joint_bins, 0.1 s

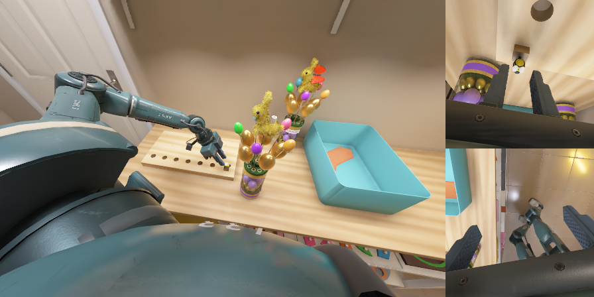R joints 154 57 -133 89 -59 106 -111, 409 -378 484, -1 0 -100, -70 -72 1, 110. L joints 90 72 -122 104 -74 35 -48, 429 303 93, 22 -44 -87, 90 44 1, 29. Torso joints 430. Base. Head 37 46. Camera 94 49 599, 56 42 -72, 60 -80 0

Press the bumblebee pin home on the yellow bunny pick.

128 128 128 128 128 128 128 255 131 124 122 127 129 124 129 68 128 128 128 128 128 128
